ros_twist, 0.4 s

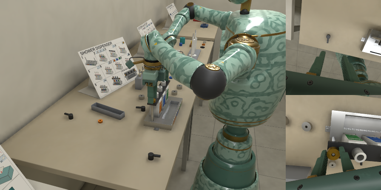R 399 -143 150, 1 0 -100, -31 95 0, 29. L 350 338 270, 0 0 -100, 1 -100 0, 39. Base. Camera 124 1206 730, 26 -86 -45, -96 -29 0

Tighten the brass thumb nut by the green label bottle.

right_twist: {linear: {x: 0.000, y: 0.000, z: 0.002}, angular: {x: 0.02, y: 0.01, z: -1.97}}
right_gripper: {position: 0.000}
left_twist: {linear: {x: 0.000, y: 0.000, z: 0.000}, angular: {x: 0.00, y: 0.00, z: 0.00}}
left_gripper: {position: 0.039}
cmd_vel: {linear: {x: 0.000, y: 0.000}, angular: {z: 0.000}}
